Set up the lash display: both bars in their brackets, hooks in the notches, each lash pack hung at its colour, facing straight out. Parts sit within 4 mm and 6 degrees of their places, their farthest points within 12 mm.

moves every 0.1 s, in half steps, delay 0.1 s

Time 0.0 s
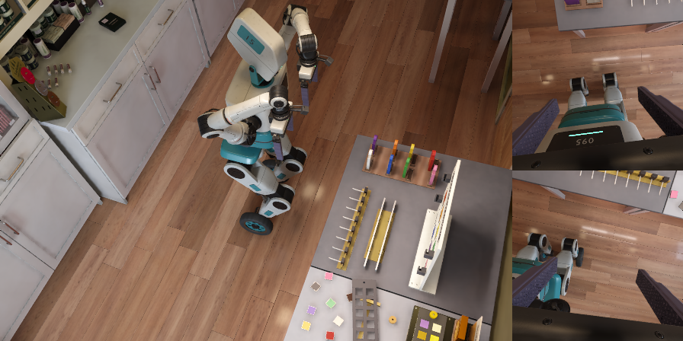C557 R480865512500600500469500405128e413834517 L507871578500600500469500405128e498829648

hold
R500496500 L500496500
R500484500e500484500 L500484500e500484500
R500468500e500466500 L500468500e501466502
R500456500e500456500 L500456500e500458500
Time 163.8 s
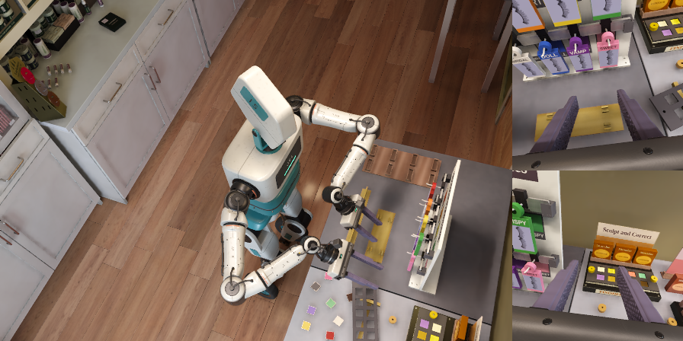C557 R554907391585541466463499407063e431883378 L562934446562574475462500407064e559869526

L553512457498500497500
L570516444498500494500e489514478
L577516439498500494500e486514473
L574516439496500495500e483516470
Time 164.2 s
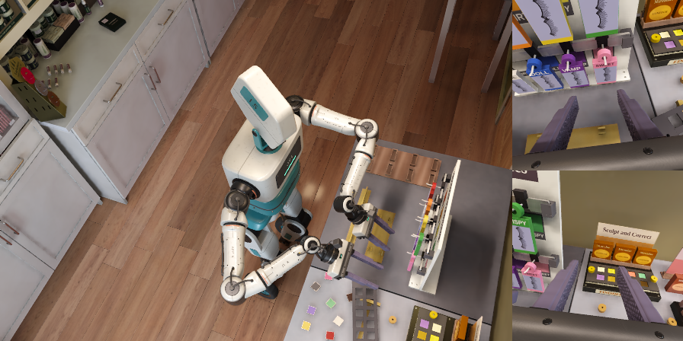C557 R554907391585541466463499407063e431883378 L575937436565572475463501407064e557872523

L566518447496502495500e483518473
L557518459
L546526471
L539532479
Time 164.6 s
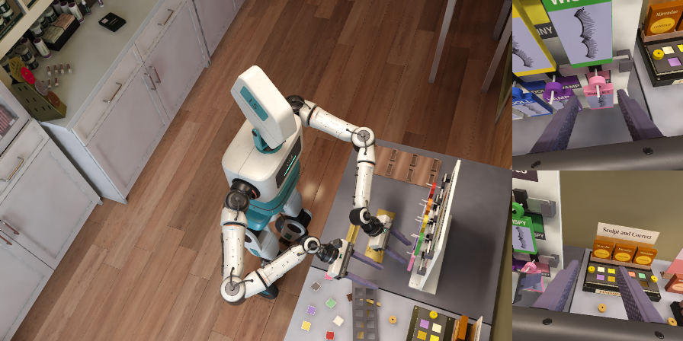C557 R554907391585541466463499407063e431883378 L589941426566570474463501407064e554876517

L531532485499500498500
L525524490
L514514495
hold
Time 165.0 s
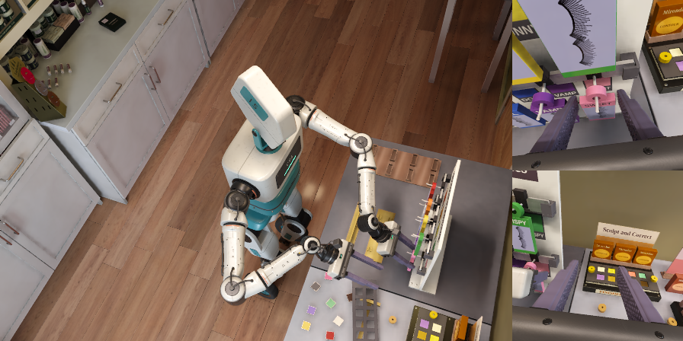C557 R554907391585541466463499407063e431883378 L595947423567570474463500407064e551881514

hold
L498500501500500500485
hold
hold
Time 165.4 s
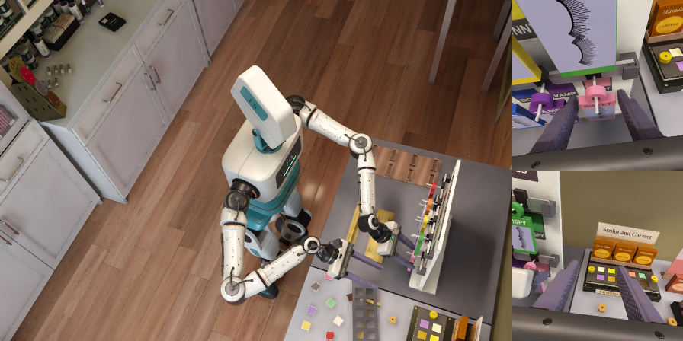C557 R554907391585541466463499407063e431883378 L595947423566570473463500407062e551881514

hold
hold
L502498499
L503498498
L503500498
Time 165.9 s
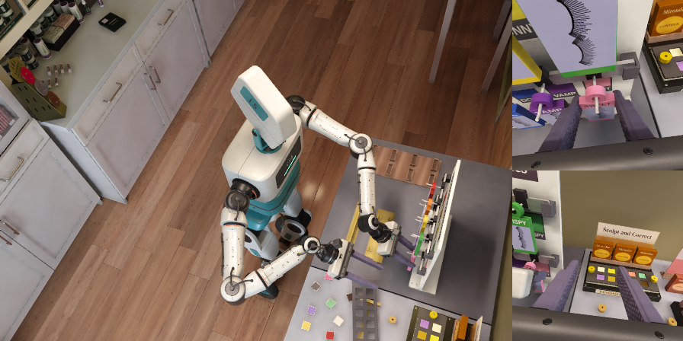C557 R554907391585541466463499407063e431883378 L595947423567570473463500407051e551881514

L502502499500500500512
hold
hold
hold
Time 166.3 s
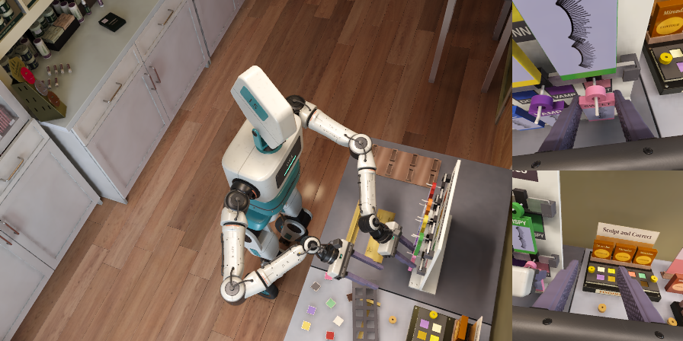C557 R554907391585541466463499407063e431883378 L596947423567570473463500407051e551882514

hold
hold
hold
hold
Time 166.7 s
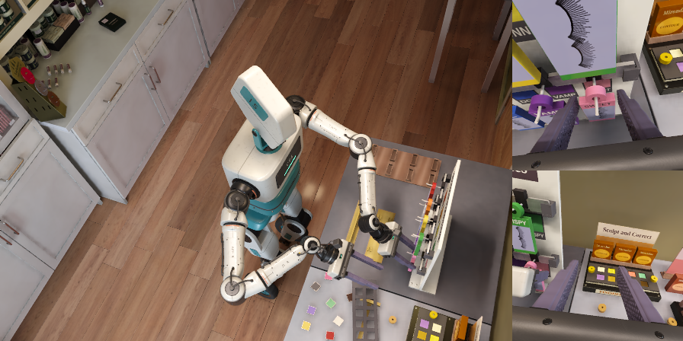C557 R554907391585541466463499407063e431883378 L596947423567570473463500407063e551882514

L483496507
L465494516
L454492521e513484518
L452492525e513482518
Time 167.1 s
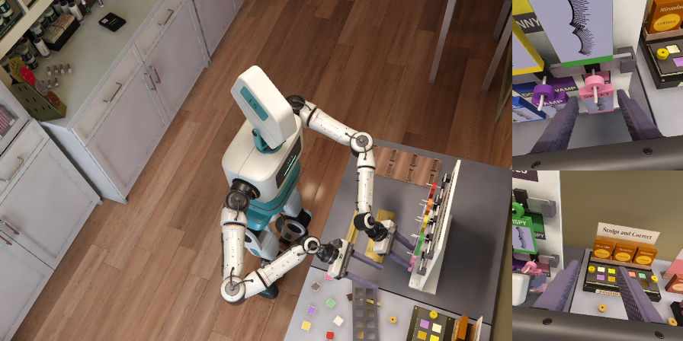C557 R554907391585541466463499407063e431883378 L590946425566570473462500407063e552881515

L464494529500500500500e514486519
L483496535
L505496548
L518500559
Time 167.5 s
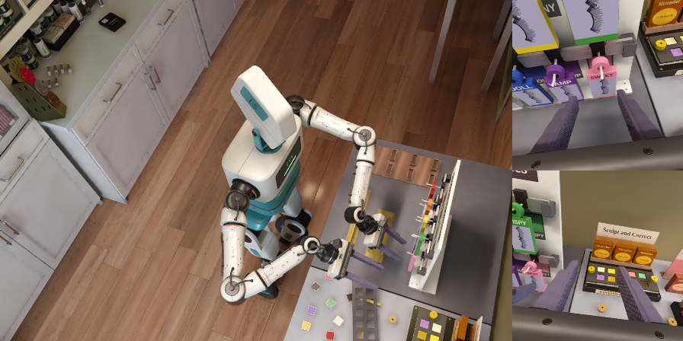C557 R554907391585541466463499407063e431883378 L584945432567569473462500407063e555878520

L524502554
L527502544e519492540
L532502526e512492526
L538504507
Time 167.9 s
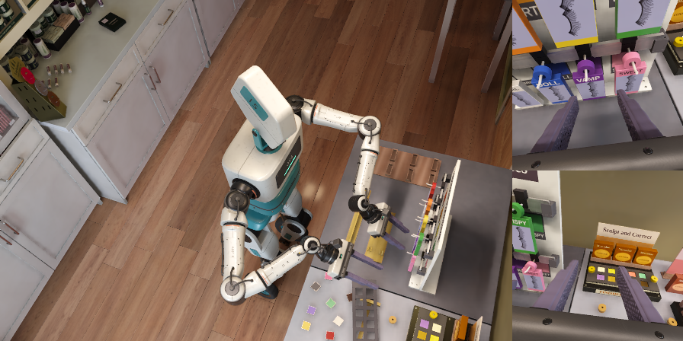C557 R554907391585541466463499407063e431883378 L590945443567569473462500407063e561876531

L542506494
L544508485
L540506483
L534504485
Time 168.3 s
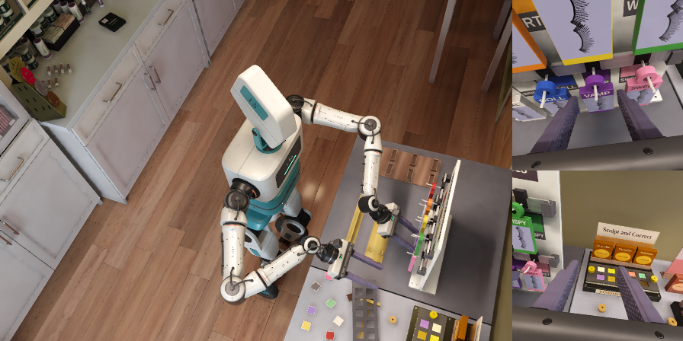C557 R554907391585541466463499407063e431883378 L599947442566570473462500407063e561877531

L520502490
hold
hold
L500500500500500500485
L501500502
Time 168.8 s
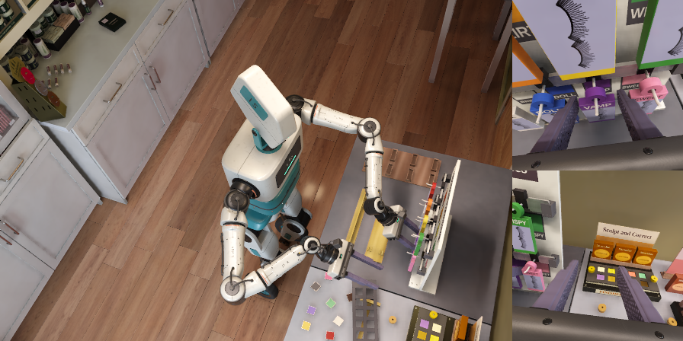C557 R554907391585541466463499407063e431883378 L602947440566570473462500407063e561879530

hold
hold
hold
hold
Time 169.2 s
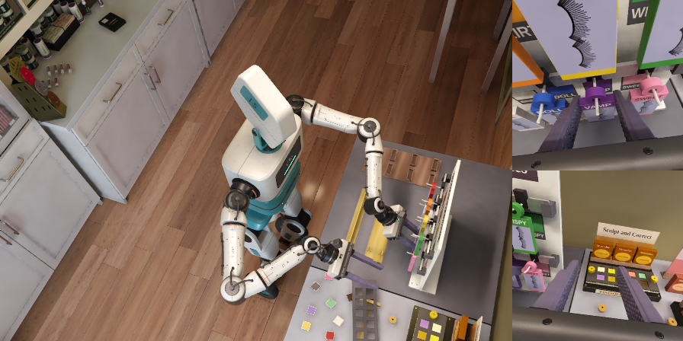C557 R554907391585541466463499407063e431883378 L602947440566570473462500407051e561879530

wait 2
L502498499
L502500499
L502500499500500500513
L502502499
hold
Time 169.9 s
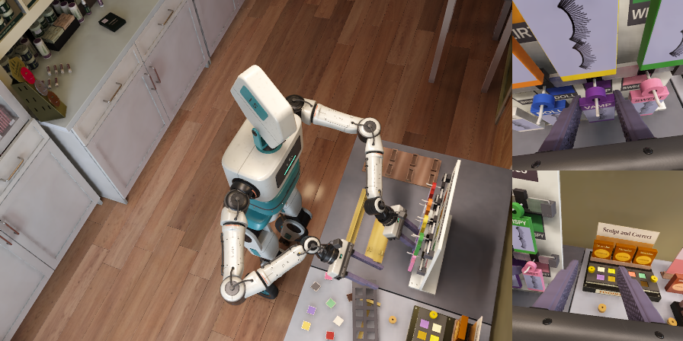C557 R554907391585541466463499407063e431883378 L603947440566570473462500407051e561879530

hold
hold
hold
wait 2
L489488505
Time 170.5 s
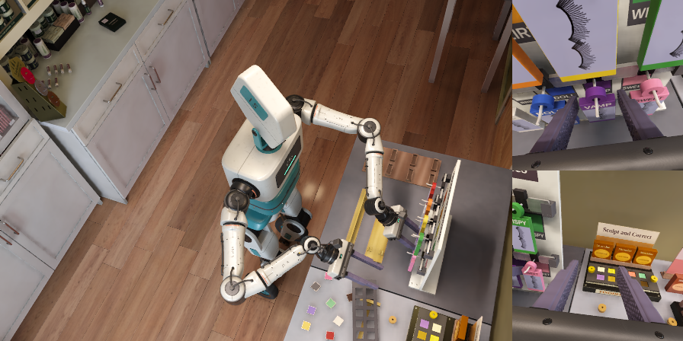C557 R554907391585541466463499407063e431883378 L603947440566570473462500407064e560879530

L475476510e505478506
L465464516e508468514
L455460523
L449468532
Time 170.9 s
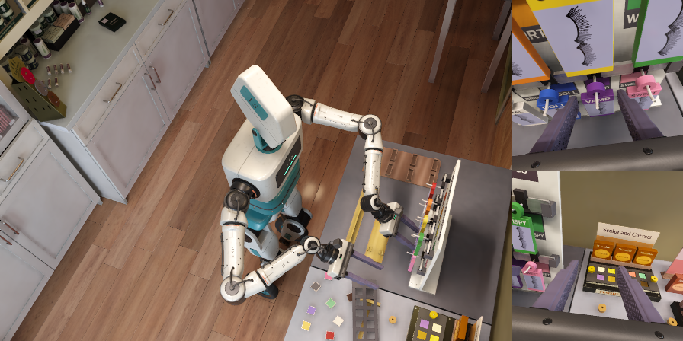C557 R554907391585541466463499407063e431883378 L598942442566570473462500407064e561875532

L447478539
L439486549e510482530
L432488557e508484529
L430490561e507486527
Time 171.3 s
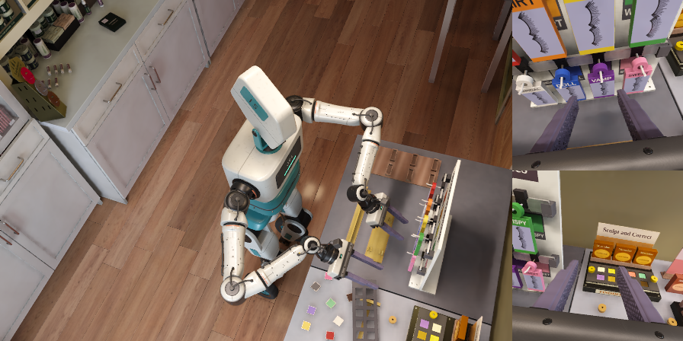C557 R554907391585541466464499407063e431883378 L586937450566570473462500407064e564871538

L434492558
L449492545
L466494528
L483498515
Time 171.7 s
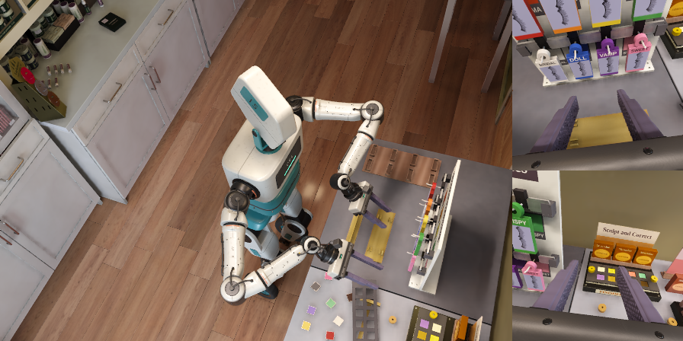C557 R554907391585541466463499407063e431884378 L572935462567569473462500408064e565869543

hold
hold
hold
hold
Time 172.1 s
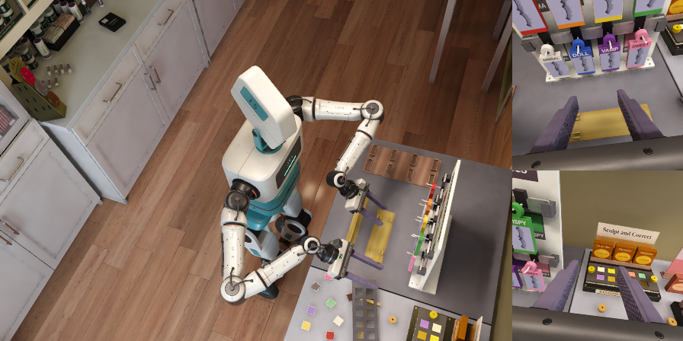C557 R554907391585541466463499407063e431883378 L570934464566570473462500407064e565869543

hold
hold
hold
hold
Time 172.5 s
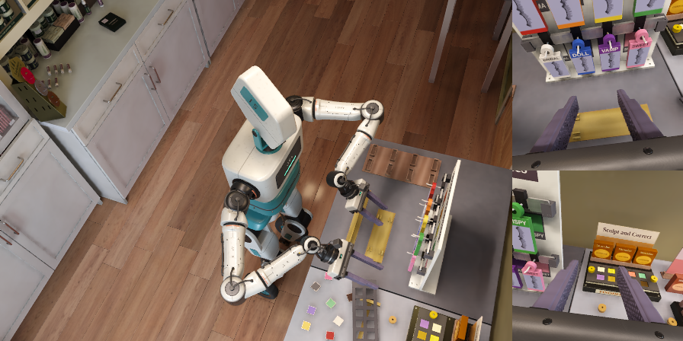C557 R554907391585541466463499407063e431883378 L570934464566570473462500407064e565869543

hold
hold
hold
hold
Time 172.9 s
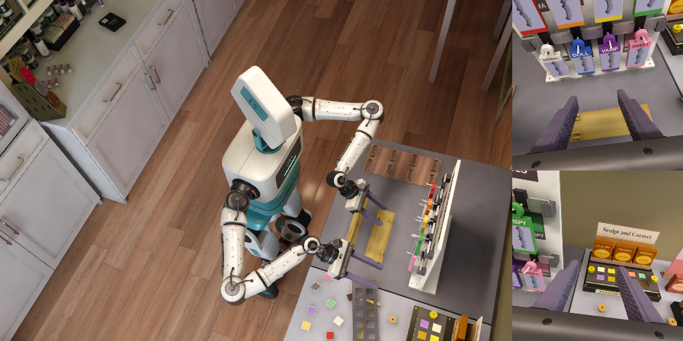C557 R554907391585541466463499407063e431883378 L570934464566570473462500407064e565869543

done
